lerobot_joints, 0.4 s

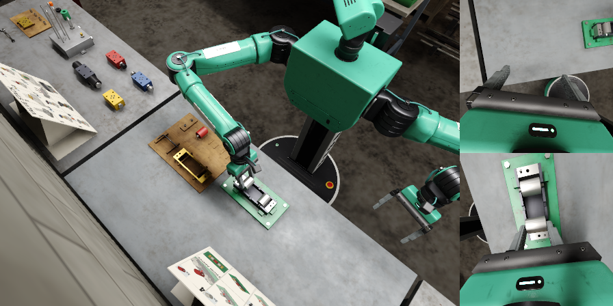R joints 89 30 -91 110 -89 71 -10, 514 -7 75, 0 31 -95, 100 0 0, 44. L joints 99 113 -78 140 -83 75 11, 359 439 196, 49 -15 -86, -31 -95 -1, 110. Torso joints 597. Base. Camera 917 257 1084, -38 -33 -86, -69 72 2
{"right_j1.pos": 88.7, "right_j2.pos": 30.2, "right_j3.pos": -90.6, "right_j4.pos": 110.1, "right_j5.pos": -88.7, "right_j6.pos": 71.5, "right_j7.pos": -10.4, "right_grip.pos": 40, "left_j1.pos": 98.9, "left_j2.pos": 112.6, "left_j3.pos": -77.7, "left_j4.pos": 140.5, "left_j5.pos": -82.5, "left_j6.pos": 75.4, "left_j7.pos": 11.3, "left_grip.pos": 100, "t1.pos": 597.2, "forward.pos": 0.0, "left.pos": 0.0, "turn_left.pos": 0.0}

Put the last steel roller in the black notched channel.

{"right_j1.pos": 88.3, "right_j2.pos": 30.3, "right_j3.pos": -90.7, "right_j4.pos": 110.1, "right_j5.pos": -89.1, "right_j6.pos": 71.2, "right_j7.pos": -10.6, "right_grip.pos": 31, "left_j1.pos": 98.9, "left_j2.pos": 112.6, "left_j3.pos": -77.8, "left_j4.pos": 140.5, "left_j5.pos": -82.5, "left_j6.pos": 75.4, "left_j7.pos": 11.3, "left_grip.pos": 100, "t1.pos": 597.3, "forward.pos": 0.0, "left.pos": 0.0, "turn_left.pos": 0.0}
